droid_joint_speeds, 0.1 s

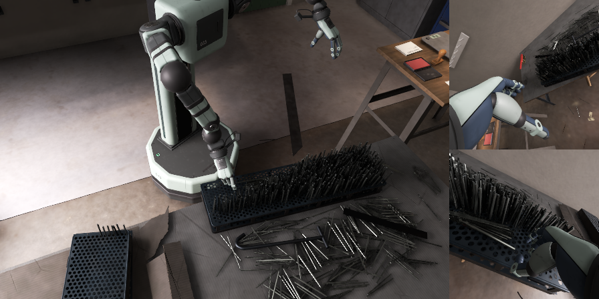R joints 106 29 19 108 19 43 24, 516 -261 72, 25 30 -92, 75 -66 -1, 19, tips 15 25 91, 13 77 100, 6 36 62, -8 34 55. L joints 152 41 48 113 60 -8 -23, 504 221 409, 0 0 -100, -100 0 0, 81, tips 13 10 103, 18 -89 104, 3 -89 105, -11 -90 102. Torso joints 623. Base. Camera 987 -880 1161, -42 49 -76, 73 68 4

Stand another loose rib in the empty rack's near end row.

[0.00, 0.07, -0.08, -0.01, -0.21, 0.02, -0.10, 0.78, 0.000, 0.000, 0.000, 0.000, 0.000, 0.000, 0.000, 0.000, 0.000, 0.000, 0.000, 0.000, 0.00, 0.00, 0.00, 0.00, 0.00, 0.00, 0.00, 0.00, 0.000, 0.000, 0.000, 0.000, 0.000, 0.000, 0.000, 0.000, 0.000, 0.000, 0.000, 0.000, 0.000, 0.000, 0.000, 0.00]
